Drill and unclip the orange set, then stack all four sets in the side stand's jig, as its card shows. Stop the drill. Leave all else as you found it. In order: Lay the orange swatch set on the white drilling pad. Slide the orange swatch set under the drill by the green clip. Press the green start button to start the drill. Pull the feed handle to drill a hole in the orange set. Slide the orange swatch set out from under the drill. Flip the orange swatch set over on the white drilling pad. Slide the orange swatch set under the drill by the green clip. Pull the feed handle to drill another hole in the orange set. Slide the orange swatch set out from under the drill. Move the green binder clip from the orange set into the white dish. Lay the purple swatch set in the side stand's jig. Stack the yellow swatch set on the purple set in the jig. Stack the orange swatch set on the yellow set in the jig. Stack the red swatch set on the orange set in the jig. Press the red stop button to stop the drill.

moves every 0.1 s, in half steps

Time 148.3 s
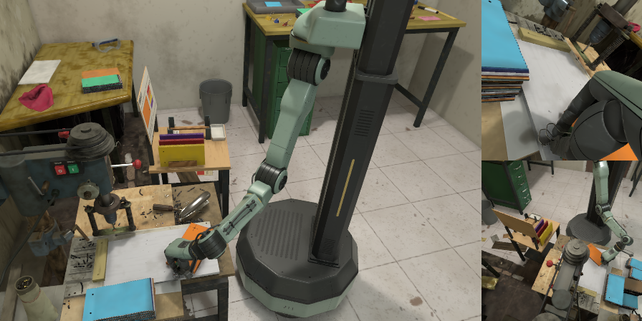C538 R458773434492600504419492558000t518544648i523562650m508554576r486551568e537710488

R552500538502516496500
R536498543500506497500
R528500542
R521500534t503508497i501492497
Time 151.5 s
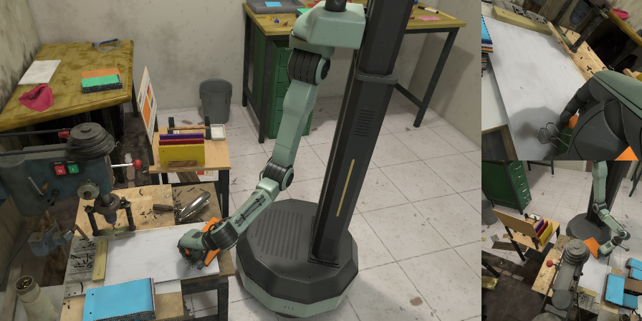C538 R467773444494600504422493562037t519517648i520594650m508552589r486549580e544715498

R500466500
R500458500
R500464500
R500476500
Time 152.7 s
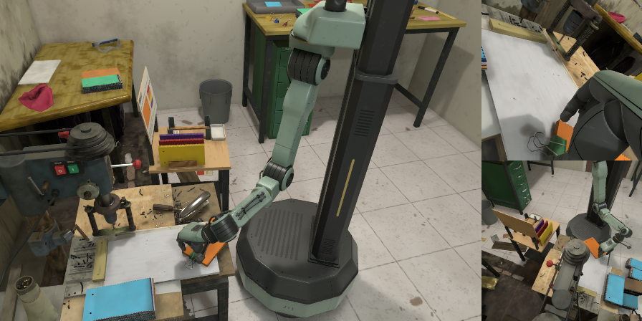C538 R467764444494600504422493562037t519517648i520594650m508552589r486549580e544715498

hold
hold
hold
hold
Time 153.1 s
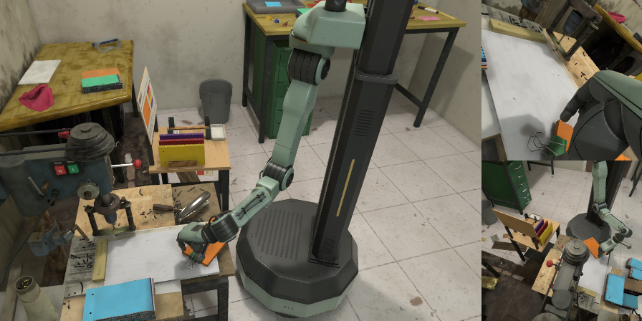C538 R467764444494600504422493562037t519517648i520594650m508552589r486549580e544715498

hold
hold
hold
hold
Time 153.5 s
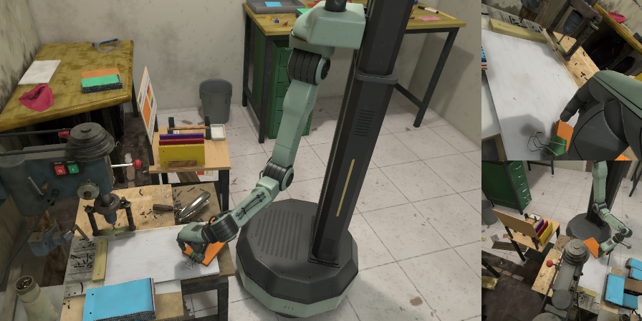C538 R467764444494600504422493562037t519517648i520594650m508552589r486549580e544715498

hold
hold
hold
hold
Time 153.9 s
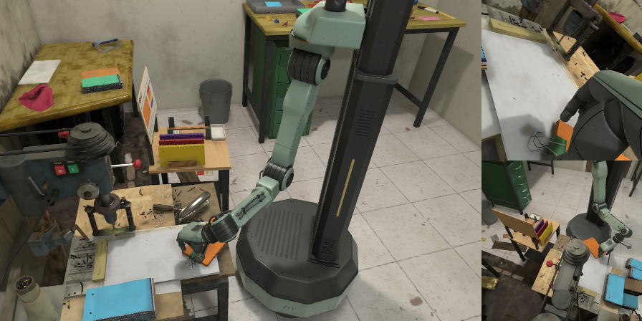C538 R467764444494600504422493562037t519517648i520594650m508552589r486549580e544715498

hold
hold
hold
hold
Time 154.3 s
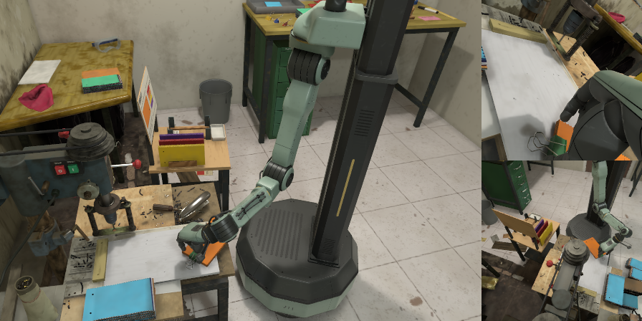C538 R467764444494600504422493562037t519517648i520594650m508552589r486549580e544715498

hold
hold
hold
hold
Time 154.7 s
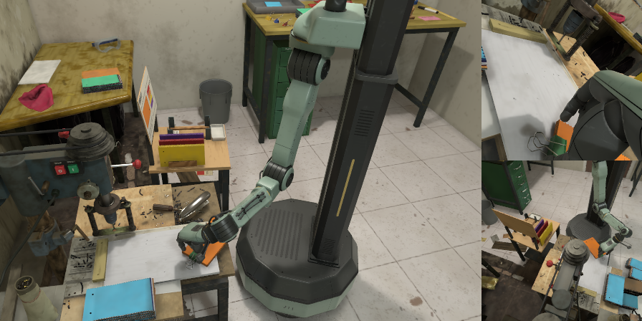C538 R467764444494600504422493562037t519517648i520594650m508552589r486549580e544715498

hold
hold
hold
hold
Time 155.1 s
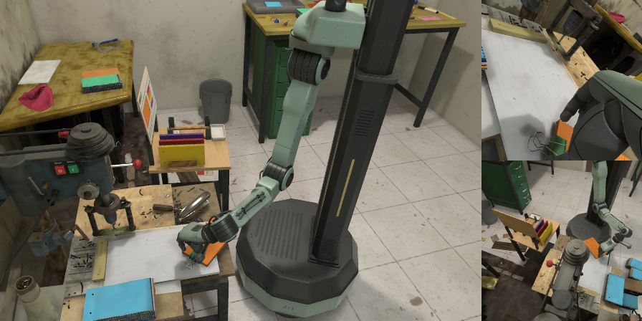C538 R467764444494600504422493562037t519517648i520594650m508552589r486549580e544715498

hold
R498498494484502500500
R493498485466504499500
R490498480449506497500
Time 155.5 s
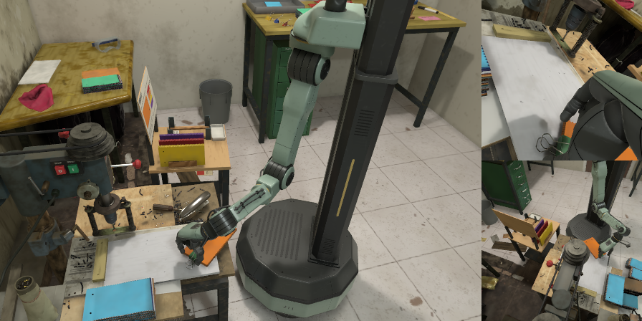C538 R466764441495599487423504564037t519517648i520594650m508552589r486549580e545716500

R490498475436508496500
R489498470429508497500
R490498467426508497500
R490500467426510497500
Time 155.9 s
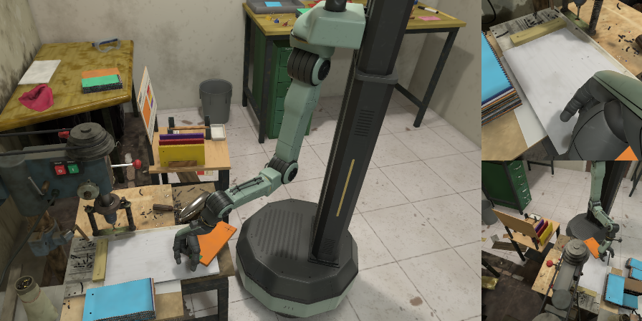C538 R463763432494579439427539557037t519517648i520594650m508552589r486549580e550719512

R491502469431510496500
R494514477448508498500
R497526487466506499500
R501530494483504501500
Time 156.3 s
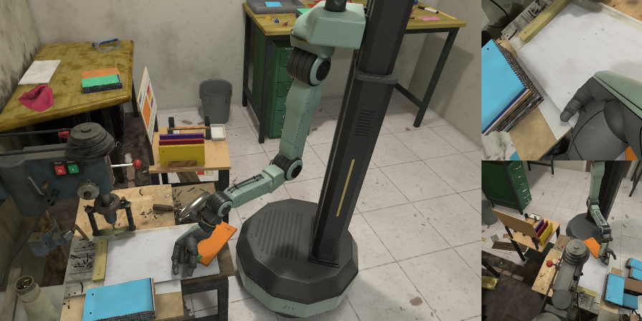C538 R462765426491554416431557544037t519517648i520594650m508552589r486549580e556720519

R502530499
R503526500
R503528500
R504536499
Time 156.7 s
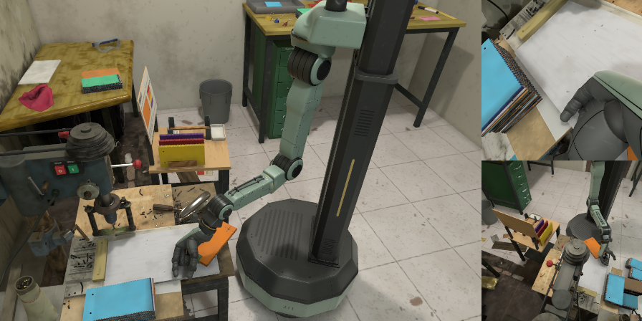C538 R461768426489554417430556545037t519517648i520594650m508552589r486547577e556720519

R506540498r501501503
R506534501r501503505
R507530502493498498500
hold
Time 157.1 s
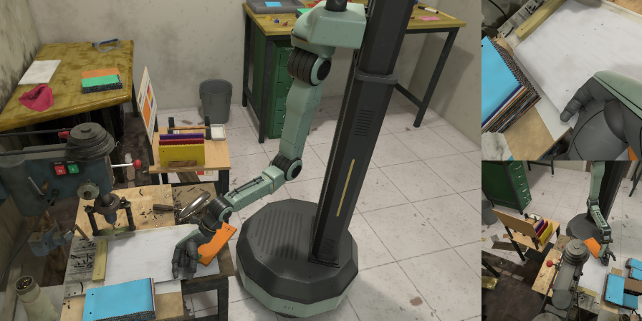C538 R461769426489556418430555546037t519517648i520594650m508552589r487546577e555720518

Rr500504506
hold
Rr499505506
Rr499504505
